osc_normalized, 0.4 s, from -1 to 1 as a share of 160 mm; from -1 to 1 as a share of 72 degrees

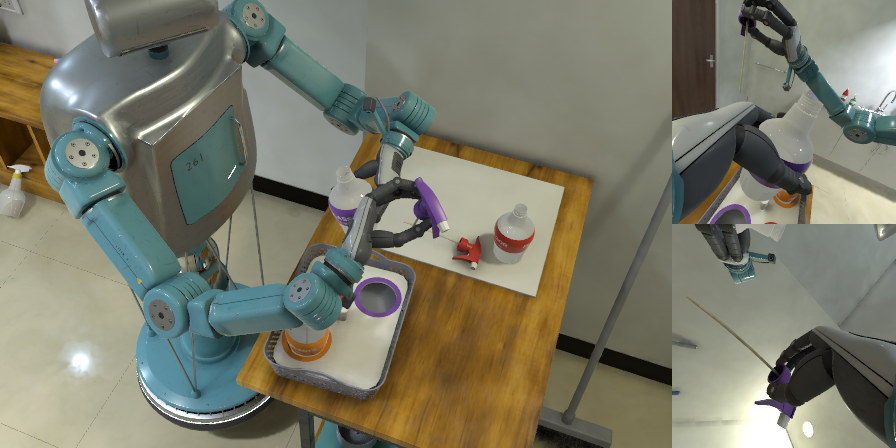R 630 -65 1308, 75 65 14, -63 63 46, 28, tips 15 25 124, 22 67 125, 4 68 125. L 451 9 1138, -50 -68 -53, -77 63 -9, 79, tips 15 2 125, 21 -97 126, 4 -87 126. Base. Camera 895 -760 2151, -33 55 -77, 85 52 0

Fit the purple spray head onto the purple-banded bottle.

[-0.049, 0.039, -0.127, 0.000, 0.000, 0.000, 0.73, 0.000, 0.000, 0.000, 0.000, 0.000, 0.000, 0.000, 0.000, 0.000, 0.370, -0.048, -0.381, 0.119, 0.266, 0.260, -0.33, 0.000, 0.000, 0.000, 0.000, 0.000, 0.000, 0.000, 0.000, 0.000, 0.000, 0.000, 0.000]
